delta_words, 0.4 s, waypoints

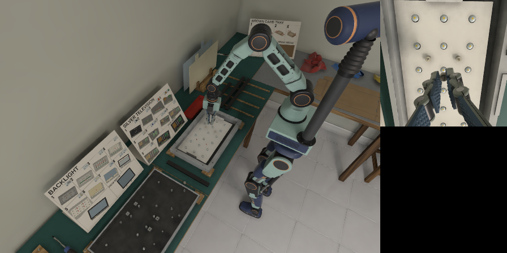R 130 1125 999, 1 100 -5, 96 -2 -28, 12. Base. Camera 1226, 0 76 65, 100 0 0

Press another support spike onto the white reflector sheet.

R left 80 down 24 near 66 tipaway 2 cw 1 close 12 B500500500
